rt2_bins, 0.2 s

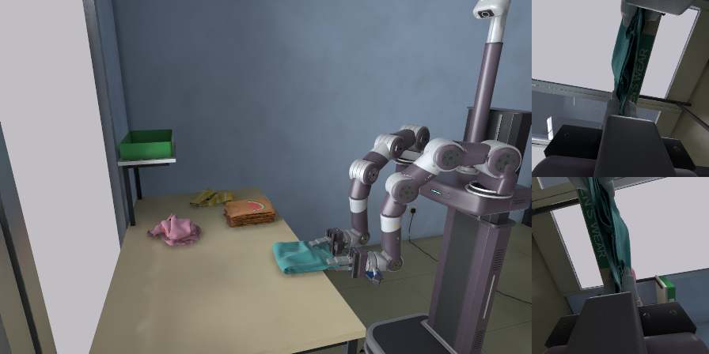R 554 -63 12, 99 15 0, 1 -1 100, 11. L 543 64 12, 99 -14 1, 1 0 -100, 9. Base. Camera 1020 951 639, -25 -92 -30, -96 27 0

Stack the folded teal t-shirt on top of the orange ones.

0 131 128 139 129 151 130 239 131 128 141 127 151 126 242 128 128 128
